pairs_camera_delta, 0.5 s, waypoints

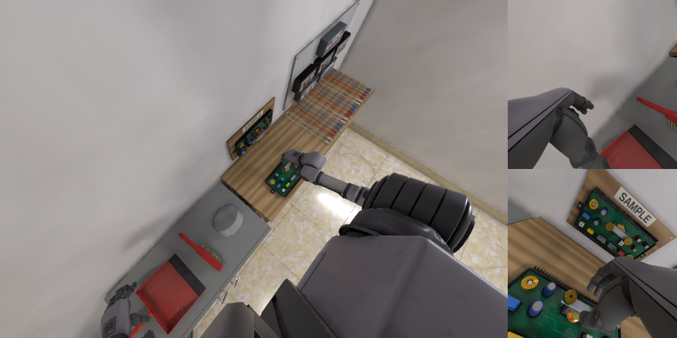R 193 -26 956, 1 36 93, -69 -68 27, 34, tips 15 22 125, 23 72 125, 5 72 125, -11 40 66, -27 38 59. L -385 448 567, -9 37 92, 63 74 -24, 96, tips 15 12 123, 26 -105 124, 5 -106 125, -16 -106 122, -40 -102 103. Base. Camera 1805, 0 -36 -93

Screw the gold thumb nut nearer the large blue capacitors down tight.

R: position x=-12 y=+15 z=-6 rotation rx=-0.6 ry=-19.0 rz=-47.8 grip=+1 thumb thumb_x=+0 thumb_y=-1 thumb_z=+0 index index_x=+0 index_y=+1 index_z=+0 middle middle_x=+0 middle_y=+0 middle_z=+0 ring ring_x=+0 ring_y=+1 ring_z=-1 little little_x=+0 little_y=+0 little_z=-1 | L: position x=+0 y=+0 z=+1 rotation rx=-0.2 ry=-0.4 rz=-0.2 | base forward=+0 left=+0 turn_left=+0.0
